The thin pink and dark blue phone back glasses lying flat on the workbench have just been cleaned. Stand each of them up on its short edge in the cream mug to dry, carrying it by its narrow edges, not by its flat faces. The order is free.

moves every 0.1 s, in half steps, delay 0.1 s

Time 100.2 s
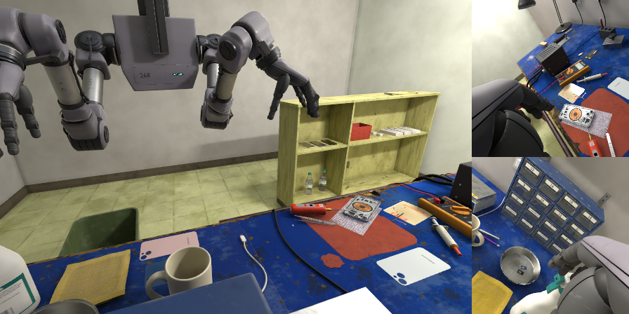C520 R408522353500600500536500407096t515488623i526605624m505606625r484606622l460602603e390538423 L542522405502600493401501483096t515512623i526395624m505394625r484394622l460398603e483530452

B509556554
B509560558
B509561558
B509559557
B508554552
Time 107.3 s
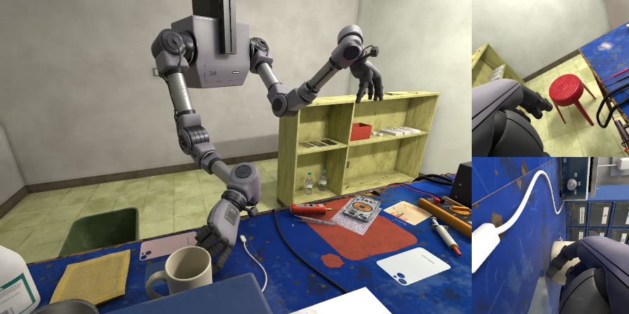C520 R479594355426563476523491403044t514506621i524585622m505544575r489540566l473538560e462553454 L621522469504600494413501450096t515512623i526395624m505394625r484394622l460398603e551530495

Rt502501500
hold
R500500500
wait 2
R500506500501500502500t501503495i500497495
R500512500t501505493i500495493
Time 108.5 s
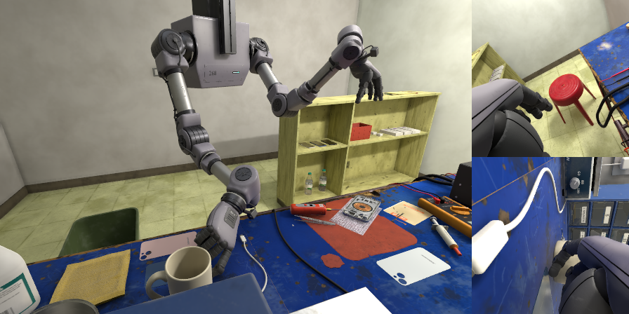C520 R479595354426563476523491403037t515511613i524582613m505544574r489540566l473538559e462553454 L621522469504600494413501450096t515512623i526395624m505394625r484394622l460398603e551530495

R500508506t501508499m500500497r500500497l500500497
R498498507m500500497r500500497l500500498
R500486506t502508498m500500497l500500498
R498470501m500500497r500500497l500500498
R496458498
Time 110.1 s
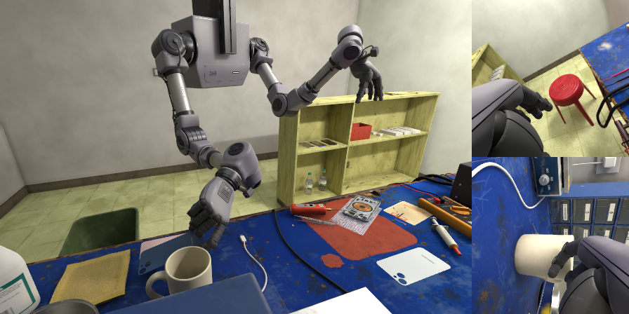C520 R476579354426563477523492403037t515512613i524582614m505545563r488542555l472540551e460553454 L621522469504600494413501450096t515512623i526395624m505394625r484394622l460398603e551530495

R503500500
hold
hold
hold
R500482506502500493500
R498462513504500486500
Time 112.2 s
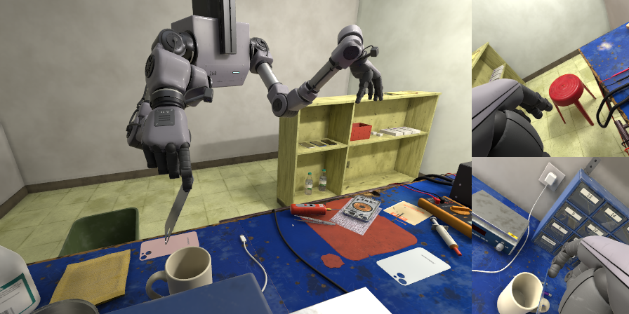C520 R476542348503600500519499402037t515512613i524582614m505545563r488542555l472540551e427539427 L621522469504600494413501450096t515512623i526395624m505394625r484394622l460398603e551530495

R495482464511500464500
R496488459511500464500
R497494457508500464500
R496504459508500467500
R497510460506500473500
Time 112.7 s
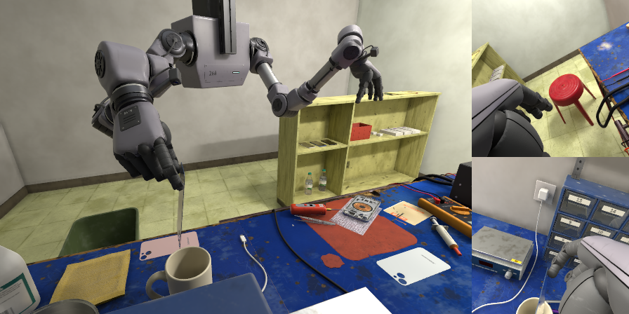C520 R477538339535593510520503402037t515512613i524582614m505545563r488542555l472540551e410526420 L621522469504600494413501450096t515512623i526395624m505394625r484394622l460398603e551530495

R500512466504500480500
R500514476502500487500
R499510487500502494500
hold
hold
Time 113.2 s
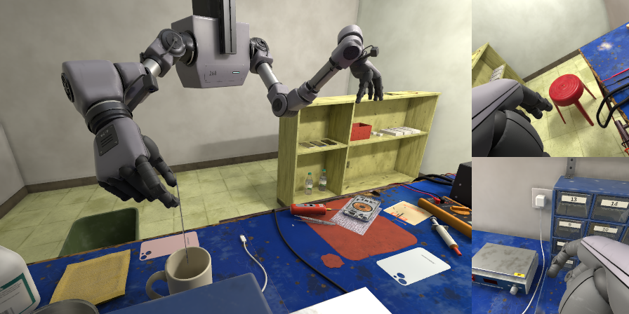C520 R477540331550586514520504402037t515512613i524582614m505545563r488542555l472540551e410523418 L621522469504600494413501450096t515512623i526395624m505394625r484394622l460398603e551530495

hold
R500508500
R501516502
R501520502
R500522500
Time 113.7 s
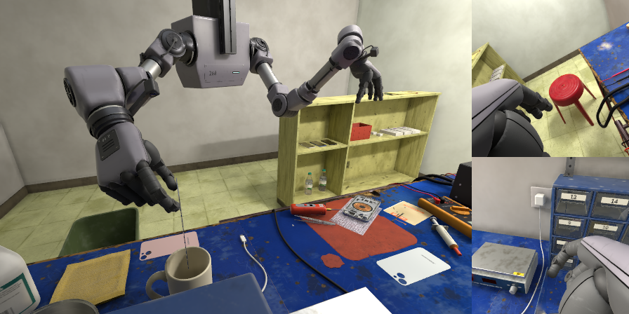C520 R477542331550586513520503402037t515512613i524582614m505545563r488542555l472540551e410524419 L621522469504600494413501450096t515512623i526395624m505394625r484394622l460398603e551530495

R500528500
R501532502
R503540500
R502546499
R503548500
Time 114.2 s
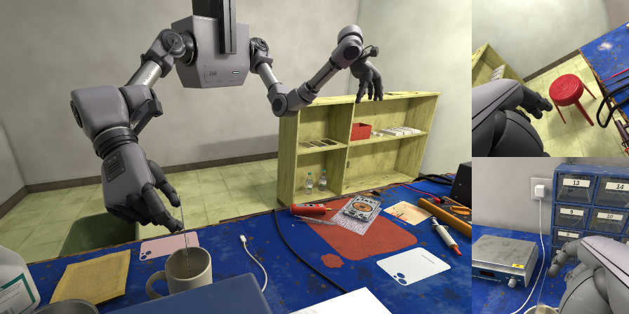C520 R477551331550586513520504402037t515512613i524582614m505545563r488542555l472540551e411527421 L621522469504600494413501450096t515512623i526395624m505394625r484394622l460398603e551530495

R504548502500500503500
R505544503500500506500
R507536502498500507500
R507530502497500505500
R507522502498500504500
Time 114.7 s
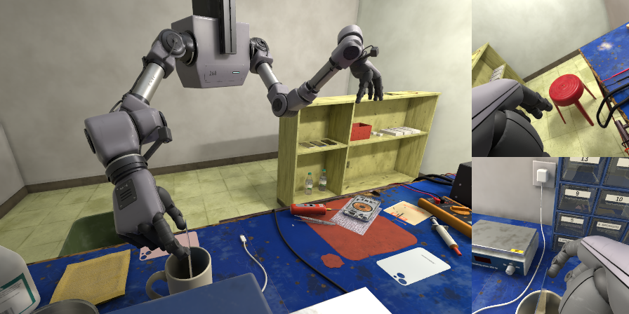C520 R478563332547587513520503402037t515512613i524582614m505545563r488542555l472540551e416532424 L621522469504600494413501450096t515512623i526395624m505394625r484394622l460398603e551530495

R504516502498500504500
R504508502498500504500
hold
hold
hold
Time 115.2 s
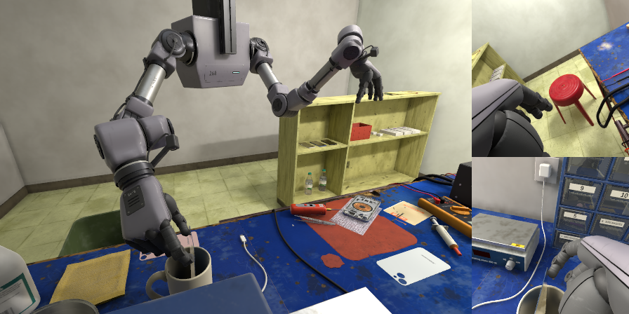C520 R479566332544589511520503402037t515512613i524582614m505545563r488542555l472540551e419535425 L621522469504600494413501450096t515512623i526395624m505394625r484394622l460398603e551530495

Rt501503500i500496499
Rt499500500i500499500
Rt500499501i500501501
Rt500499502i500502502
Rt500498503i500502503m500500501r500500501
Rt500497505i500504506m500499505r500498505l500499504
Rt501497504m500500506r500499505
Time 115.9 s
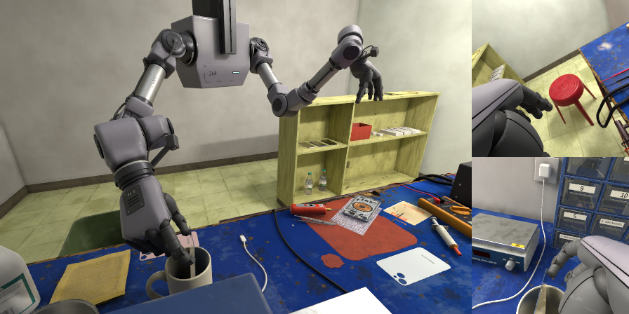C520 R479566332544589512520503402039t514510615i524584616m505545564r488542556l472540551e419535425 L621522469504600494413501450096t515512623i526395624m505394625r484394622l460398603e551530495

Rt501498503i500501503m500500506r500499505l500499505
Rt501498502m500500505r500499506l500499505
Rt500499501m500499504
R494492500m500499503
R486476499l500500501
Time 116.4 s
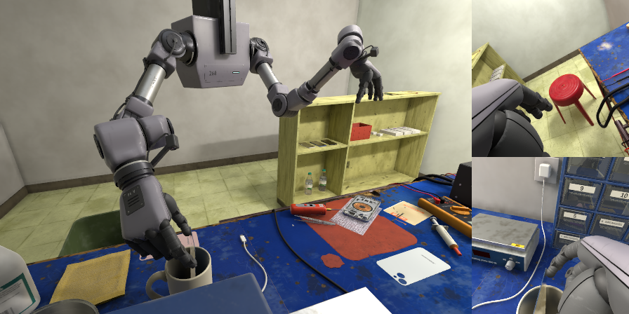C520 R479566332544589512520503402043t515507620i524586621m505544572r489540565l473538558e419535425 L621522469504600494413501450096t515512623i526395624m505394625r484394622l460398603e551530495

R478464506498500507500r500500501
R473460515494500518500
R478470527494500527500
R483484536491500532500
R490494543490500535500
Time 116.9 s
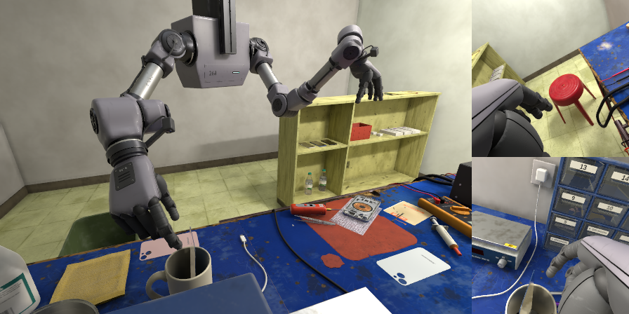C520 R473558335533594508519502402043t515507620i524586621m505543574r489540566l473538559e413532425 L621522469504600494413501450096t515512623i526395624m505394625r484394622l460398603e551530495

R492502546490500535500
R496508544489500536500
R497516545490500538500
R499522548490500538500
R499524548492500536500
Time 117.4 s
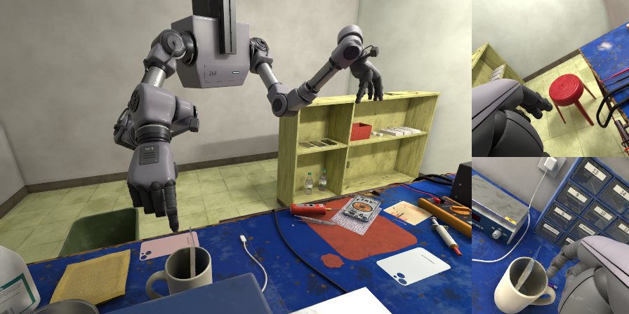C520 R470559346501600498519498402043t515507620i524586621m505543574r489540566l473538559e419541433 L621522469504600494413501450096t515512623i526395624m505394625r484394622l460398603e551530495

R501528547492500536500
R502530546490500538500
R502536546489500536500
R502540546489500536500
R501542544490500538500
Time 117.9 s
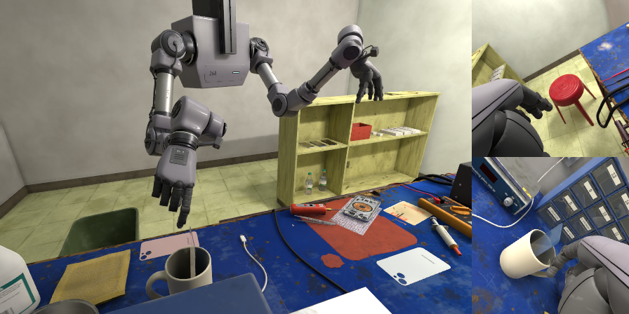C520 R469566359469594489520495402043t515507620i524586621m505543574r489540566l473538559e436553449 L621522469504600494413501450096t515512623i526395624m505394625r484394622l460398603e551530495

R503544543490502538500
R503548540489502536500
R503554537490500535500
R502554530491500532500
R503552524492500528500
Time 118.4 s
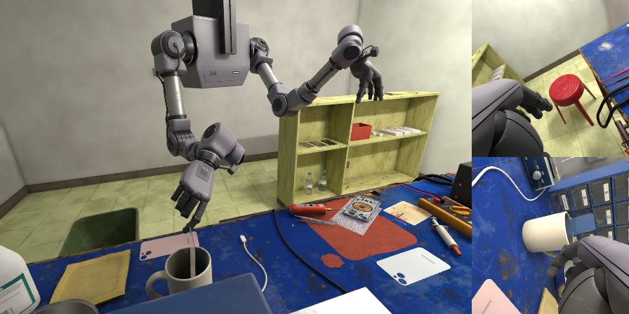C520 R468578370439577481521493402043t515507620i524586621m505543574r489540566l473538559e448559467 L621522469504600494413501450096t515512623i526395624m505394625r484394622l460398603e551530495

R502544514493500522500
R501536507495500515500
R500524503497500508500
hold
R500502500
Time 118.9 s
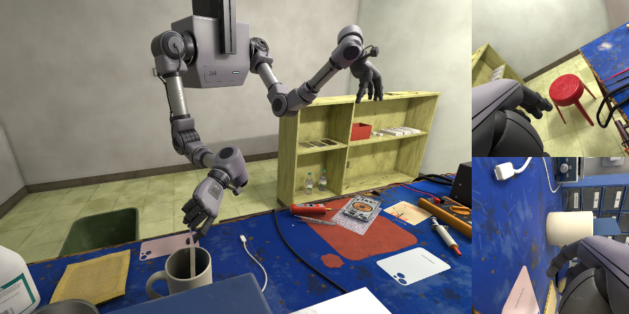C520 R468588374426563477522491403043t515507620i524586621m505543574r489540566l473538559e450559472 L621522469504600494413501450096t515512623i526395624m505394625r484394622l460398603e551530495

hold
hold
R500502500
R500506500
R500508500
R500508500
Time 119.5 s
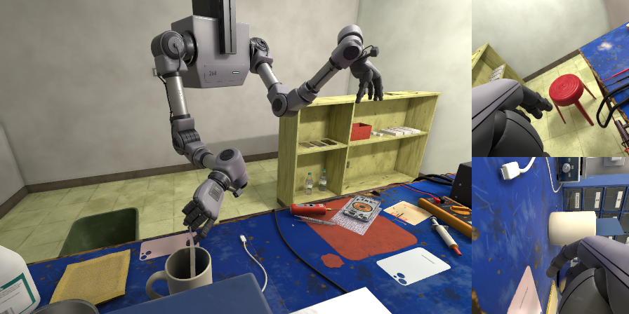C520 R468590374426563477522491403043t515507620i524586621m505543574r489540566l473538559e450559473 L621522469504600494413501450096t515512623i526395624m505394625r484394622l460398603e551530495

R500508500
R500508500
R500510500
R500510500
R500510500
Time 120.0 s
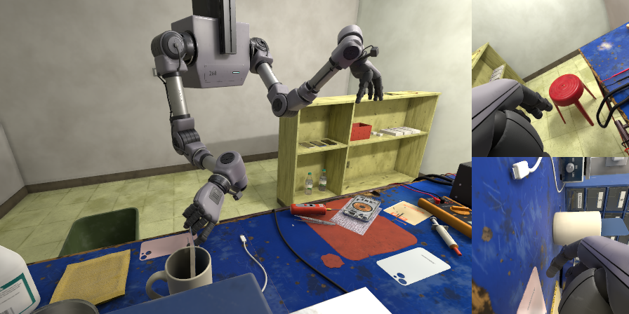C520 R468592374426563477522491403043t515507620i524586621m505543574r489540566l473538559e450559473 L621522469504600494413501450096t515512623i526395624m505394625r484394622l460398603e551530495

R500510500
R500510500
R500512500
R500512500
R500500500
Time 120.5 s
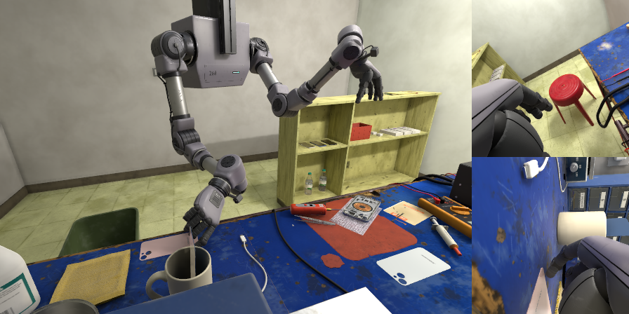C520 R468594373426563477522490403043t514506620i524586621m505543574r489540566l473538559e450559472 L621522469504600494413501450096t515512623i526395624m505394625r484394622l460398603e551530495

Rt502500500
R500500503
hold
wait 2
R500506500t501502497i500498497
R500512500501500502500t501505493i500495493
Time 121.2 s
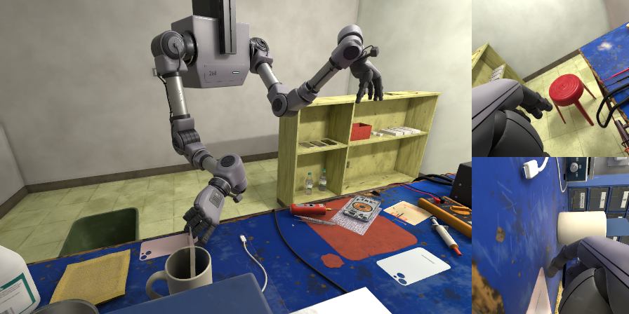C520 R468594374426563477522491403043t515507620i524586621m505543574r489540566l473538559e450559472 L621522469504600494413501450096t515512623i526395624m505394625r484394622l460398603e551530495

R500516500
R501516504t501505493i500494493
Rt500502500i499496500
R501512507t500505500i499493500m500500498r500500498l500500498
Rt501506501i499491500m500500497r500500497
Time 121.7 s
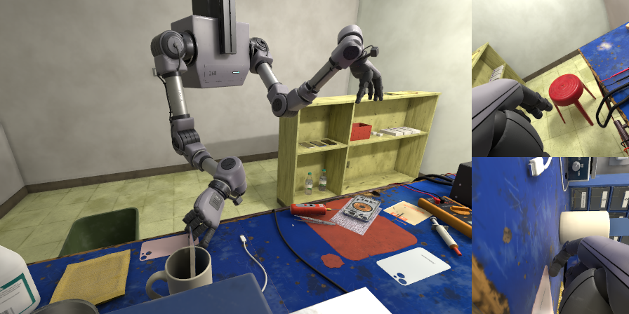C520 R468595373425562477522490403036t515512612i524583613m505543574r489540566l473538559e450559472 L621522469504600494413501450096t515512623i526395624m505394625r484394622l460398603e551530495

R500508506t501507499m500500497r500500497l500500497
R501498507m500500497r500500497
R500486506m500500497r500500497l500500498
R497470503m500500497r500500497l500500498
R495458497
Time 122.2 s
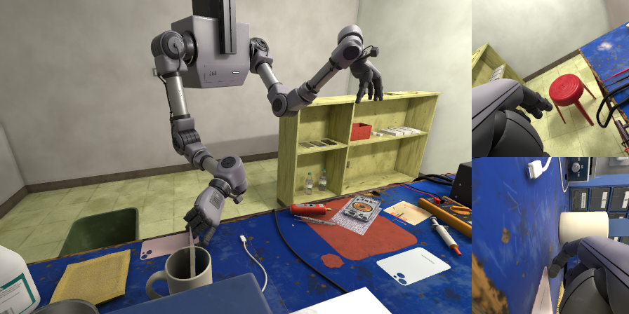C520 R469594374425563477522491403036t514512613i524582614m505543569r489540562l473538556e450559472 L621522469504600494413501450096t515512623i526395624m505394625r484394622l460398603e551530495

R495452497t502507499m500500497r500501497l500501498
R493448498
R490454498m500500497r500501498l500501498
R489462496
R493478498m500501498r500501498l500501498
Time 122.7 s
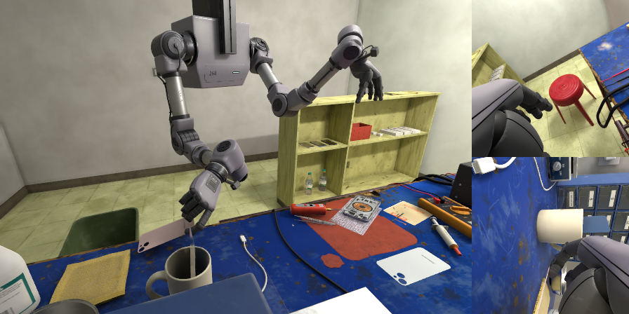C520 R467582373426563477522492403036t515512613i524582614m505543565r488541558l473539553e449559472 L621522469504600494413501450096t515512623i526395624m505394625r484394622l460398603e551530495

hold
hold
R500482497502500493500
R500462494504500486500
R499448487506500479500
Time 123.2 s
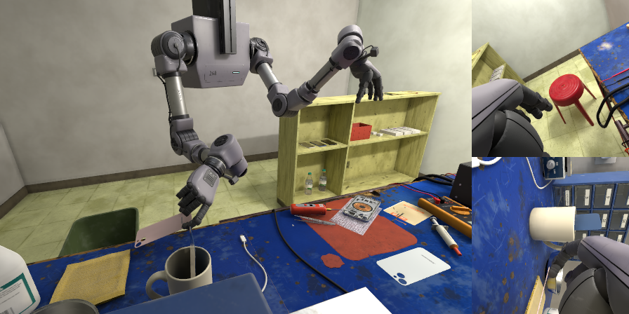C520 R466578373427564478522492403037t515512613i524582614m505544563r488542556l472540551e449559471 L621522469504600494413501450096t515512623i526395624m505394625r484394622l460398603e551530495

R501442483509500474500
R502438475509500468500
R502438469510500465500
R504440465511500464500
R504444465511498464500
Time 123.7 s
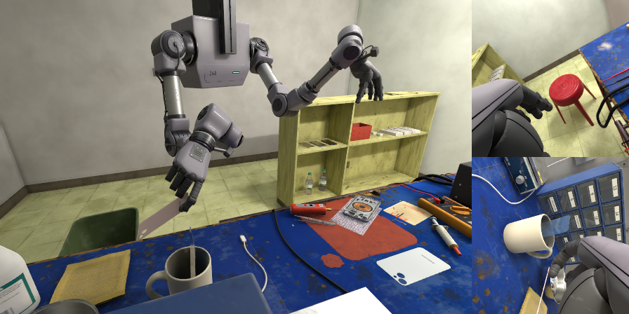C520 R467563368446582483521493402037t515512613i524582614m505544563r488542556l472540551e446557459 L621522469504600494413501450096t515512623i526395624m505394625r484394622l460398603e551530495

R505448464511498464500
R504454462511500464500
R504456459511500464500
R504460459511500464500
R504462459511498464500
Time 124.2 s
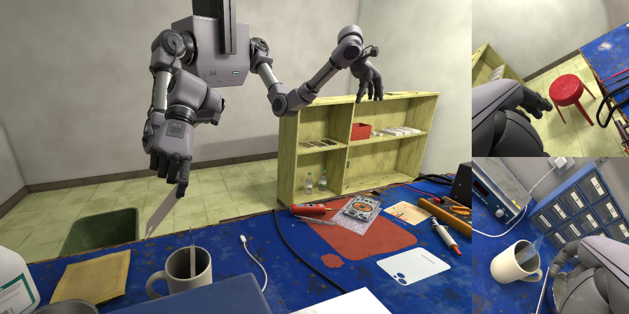C520 R469550358476597492520497402037t515512613i524582614m505544563r488542556l472540551e433548439 L621522469504600494413501450096t515512623i526395624m505394625r484394622l460398603e551530495

R506466461511498464500
R506468458510500462500
R504474456510500462500
R506478455510500462500
R508482454510500462500
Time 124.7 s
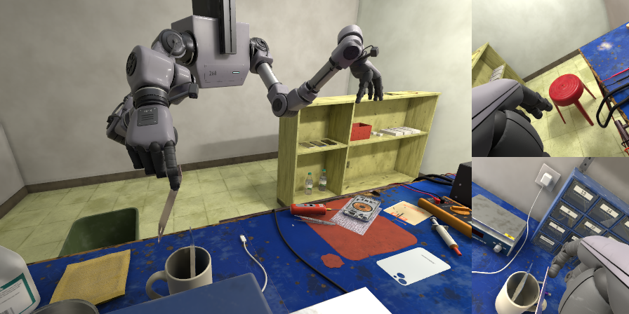C520 R472541347510600502520500402037t515512613i524582614m505544563r488542556l472540551e415533425 L621522469504600494413501450096t515512623i526395624m505394625r484394622l460398603e551530495

R506488452510498462500
R506494452510498462500
R504504456509500468500
R505512464507500475500
R506514473504500480500
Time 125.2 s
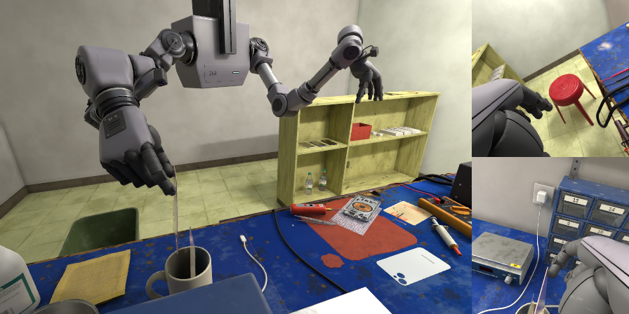C520 R475538335541591512521503402037t515512613i524582614m505544563r488542556l472540551e408523419 L621522469504600494413501450096t515512623i526395624m505394625r484394622l460398603e551530495

R504514480502502487500
R501510489
R502504496499500498500
hold
hold
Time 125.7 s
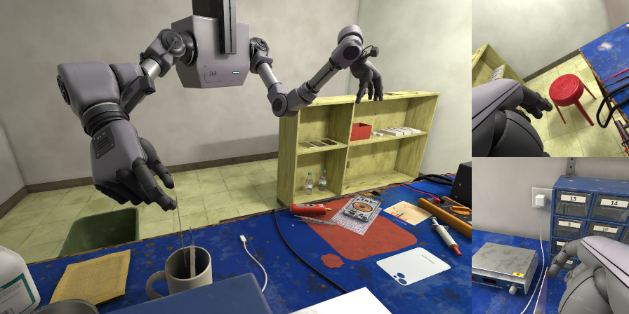C520 R476540331550586514522504402037t515512613i524582614m505544563r488542556l472540551e410523418 L621522469504600494413501450096t515512623i526395624m505394625r484394622l460398603e551530495

R503510503500500497500
R505518503
R503522503
R501520502
R500526500
